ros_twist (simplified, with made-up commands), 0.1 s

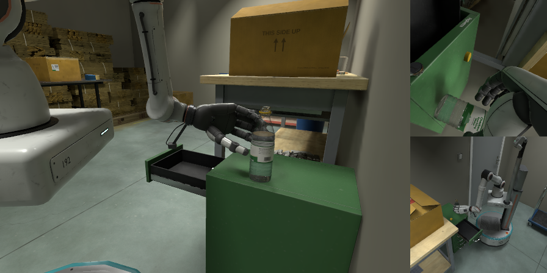R 549 233 714, 63 -71 -32, 75 66 0, 72, tips 21 20 177, 30 113 178, 5 114 178, -18 114 172, -39 114 155. Camera 358 -360 931, 9 95 -29, 100 -9 0

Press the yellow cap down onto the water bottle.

twist: {linear: {x: -0.025, y: 0.094, z: 0.019}, angular: {x: 0.47, y: 0.18, z: -0.23}}
gripper: {position: 0.055}
thumb: {thumb_x: 0.000, thumb_y: 0.031, thumb_z: -0.001}
index: {index_x: 0.000, index_y: 0.000, index_z: 0.000}
middle: {middle_x: 0.000, middle_y: -0.033, middle_z: 0.000}
ring: {ring_x: 0.000, ring_y: -0.010, ring_z: 0.000}
little: {little_x: 0.004, little_y: -0.018, little_z: 0.002}
